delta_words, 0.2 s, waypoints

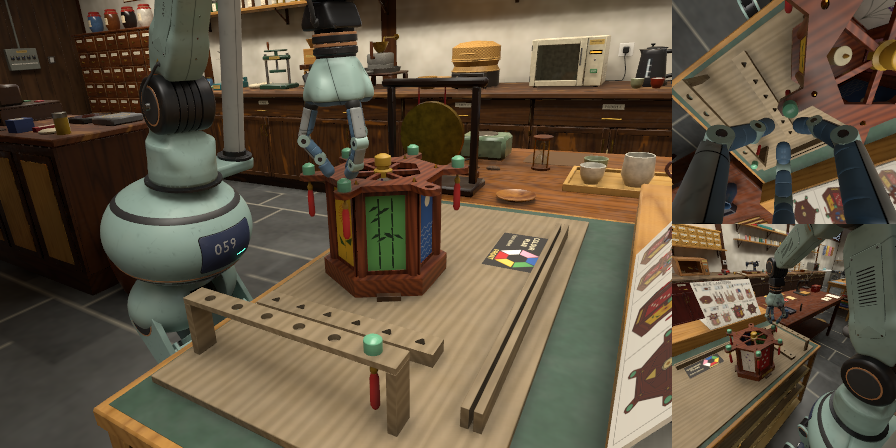R 1 165 661, 1 100 -1, 100 -1 -5, 26, tips 0 -21 146, 18 10 146, -18 10 146. Base. Camera 1212, -2 36 93, 100 6 0

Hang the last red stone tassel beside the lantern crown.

R right 5 up 3 near 47 tipaway 0 open 4t500499501i501501501m498502501
